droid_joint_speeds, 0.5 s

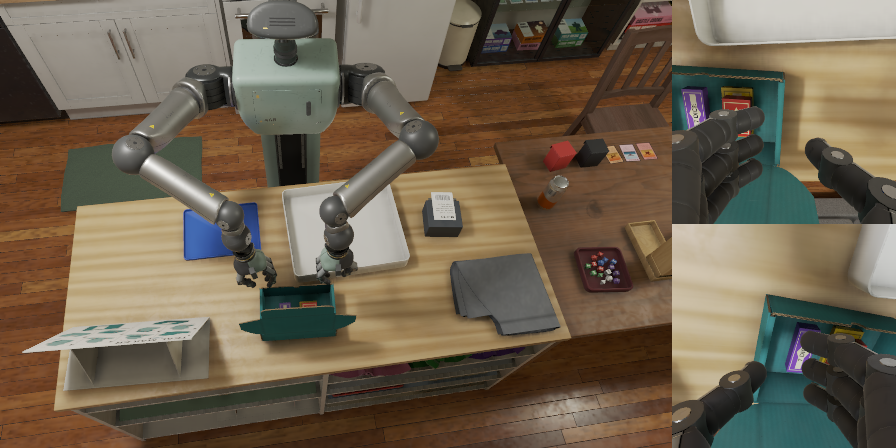R joints 107 30 -113 100 -61 9 52, 572 -105 161, 12 18 -98, -32 94 13, 26, tips 0 -23 145, 23 21 146, 0 21 147, -23 22 146. L joints 114 20 -116 88 -73 22 66, 581 122 209, 1 1 -100, 0 100 1, 31, tips 0 25 145, 23 -23 146, 0 -24 147, -23 -24 147. Torso joints 762. Base. Camera 1190 21 1584, -49 7 -87, 7 100 4

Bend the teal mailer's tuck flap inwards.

[0.07, 0.37, -0.03, -0.03, 0.50, 0.28, -1.15, 0.79, 0.000, 0.000, 0.000, 0.000, 0.000, 0.000, 0.000, 0.000, 0.000, 0.000, 0.000, 0.000, 0.00, 0.00, 0.00, 0.00, 0.00, 0.00, 0.00, 0.75, 0.000, 0.000, 0.000, 0.000, 0.000, 0.000, 0.000, 0.000, 0.000, 0.000, 0.000, 0.000, -0.002, 0.000, 0.000, 0.000]
